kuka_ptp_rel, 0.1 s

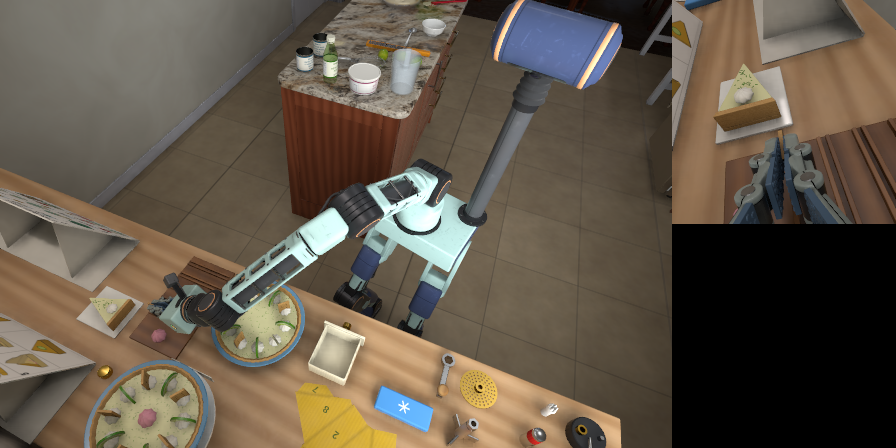R joints 3 59 -23 62 137 -43 94, 706 -375 69, 19 -78 -60, -97 -23 0, 3. Torso joints 301. Base. Camera 806 234 979, -51 -35 -78, -60 80 3

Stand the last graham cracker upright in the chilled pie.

PTP_REL {A1 -1.70, A2 -1.02, A3 -1.17, A4 0.93, A5 1.13, A6 -1.30, A7 -0.08}
GRIP(0.0)
